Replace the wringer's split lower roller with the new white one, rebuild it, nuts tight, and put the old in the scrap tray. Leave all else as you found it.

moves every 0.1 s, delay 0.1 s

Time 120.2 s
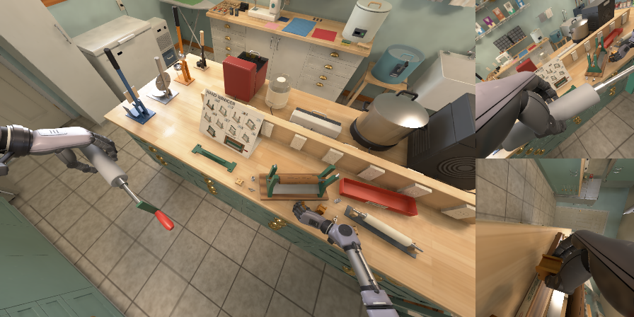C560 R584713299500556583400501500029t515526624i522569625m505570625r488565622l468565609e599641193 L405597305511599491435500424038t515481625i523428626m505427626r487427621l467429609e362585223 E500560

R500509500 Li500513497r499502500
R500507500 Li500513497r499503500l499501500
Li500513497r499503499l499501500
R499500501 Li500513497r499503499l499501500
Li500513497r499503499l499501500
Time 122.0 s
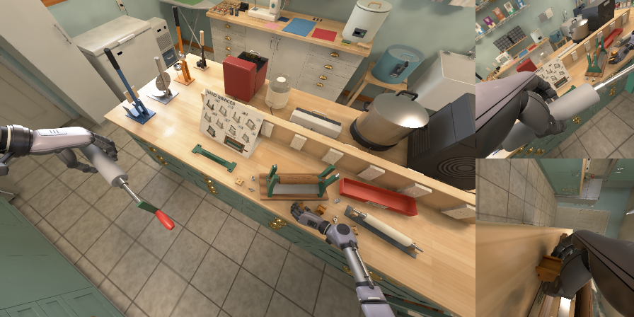C560 R584716299500557582400501500057t515511624i524583625m505583625r486582622l464583610e597642195 L405597305511599491435500424038t515481625i523428626m505427626r487427622l467429609e362585223 E500560

Li500513497r499503499l499501500
Li500513497r499502500l499501500
R500497500 Li500513497r499502500l499501500
R500489500 Li500513497r499502500l499501500
R500479501 Li500513497r499503499l499501500
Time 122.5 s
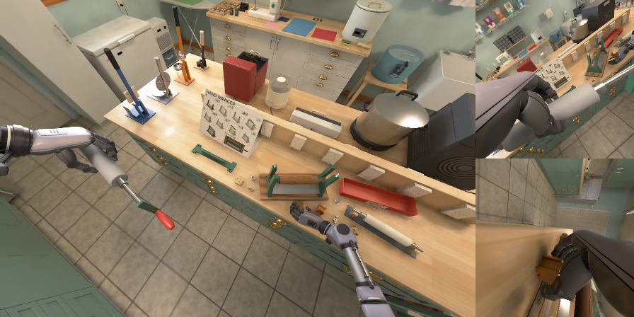C560 R584716299500557582400501500062t515508624i524585625m505585625r486585622l464586610e598641194 L405597305511599491435500424038t515481625i523428626m505427626r487427622l467429609e362585223 E500560

R500468502499501501500 Li500513497r499503499l499501500
R499465504498504502500 Li500513497r499503499l499501500
R498471507495509505500 Li500513497r499502500l499501500
R496480511493513508500 Li500513497r499502500l499501500
R497485513492514509500 Li500513497r499502500l499501500
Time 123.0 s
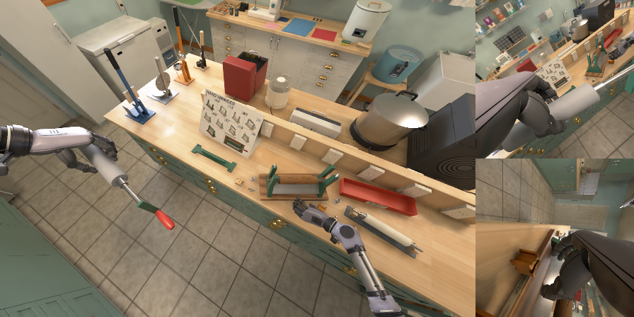C560 R584701301504562579400496508062t515508624i524585625m505585625r486586622l464586610e602638189 L405597305511599491435500424038t515481625i523428626m505428626r487427622l467429609e362585223 E500560

R497486513492515509500 Li500513497r499503499l499501500
R497486513492515509500 Lt501476494i500513497r499503499l499501500
R497486513491515509500 Li500513497r499503499l499501500
R498486513491515509500 Li500513497r499502500l499501500
R498486513492514509500 Li500512497r499502500l499501500
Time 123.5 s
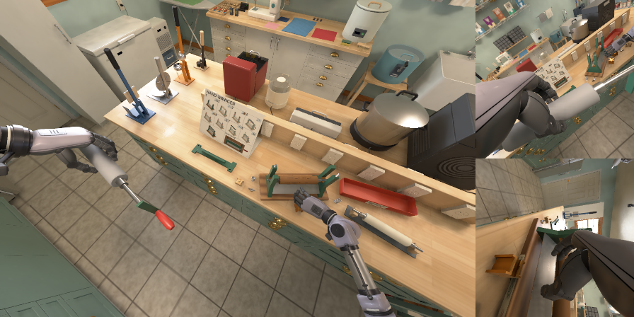C560 R583693308513576564409483539062t515508624i524585625m505585625r486586622l464586610e596642191 L405597305511599491435500424038t515481625i523428626m505427626r487427621l467429609e362585223 E500560

R497487513492514508500 Li500512497r499502500l499501500
R498486513491515508500 Li500512497r499503499l499501500
R497486513491515509500 Li500513497r499503499l499501500
R498487513492515509500 Lt502475494i500513497r499503499l499501500
R498487513492514509500 Li500513497r499502500l499501500
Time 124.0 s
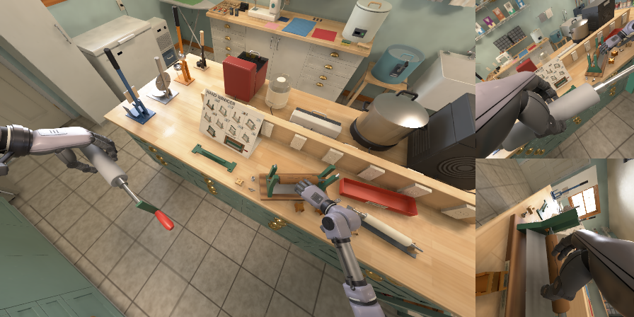C560 R582687313515586549424478561062t515508624i524585625m505585625r486586622l464586610e589646197 L405597305511599491435500424038t515481625i523428626m505427626r487427621l467429609e362585223 E500560

R498487513492514509500 Li500513497r499502500l499501500
R499487513491514508500 Li500513497r499502500l499501500
R498486514491515508500 Li500513497r499503500l499501500
R499487513492514508500 Li500513497r499503499l499501500
R499487513492514509500 Li500513497r499503499l499501500
